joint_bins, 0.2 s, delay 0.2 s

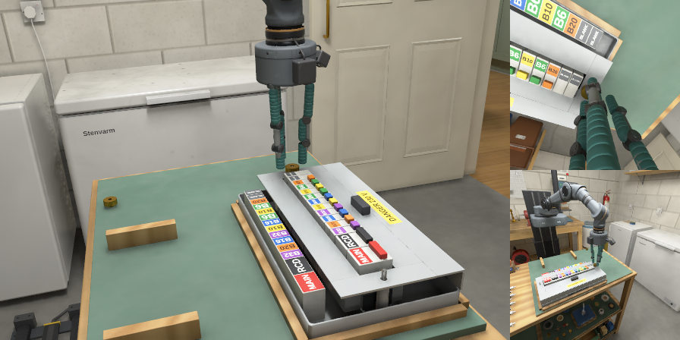R joints -15 -2 64 56 -19 70 108, 685 183 102, 0 0 -100, -94 35 0, 35. Torso joints 873. Base. Camera 435 -584 428, 22 89 -40, 96 -26 -5

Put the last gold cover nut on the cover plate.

131 118 114 156 132 112 87 75 128 128 128 128
